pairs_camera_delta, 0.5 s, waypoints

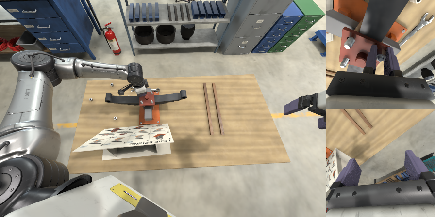R 463 24 378, 0 38 93, 89 43 -17, 94. L -129 -94 695, 0 37 93, -35 -87 35, 18. Base. Camera 1596, 0 -38 -93

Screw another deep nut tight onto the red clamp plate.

R: position x=+0 y=+0 z=+0 | L: position x=+0 y=+0 z=+0 rotation rx=-0.1 ry=+22.7 rz=+57.5 grip=-18 | base forward=+0 left=+0 turn_left=+0.0
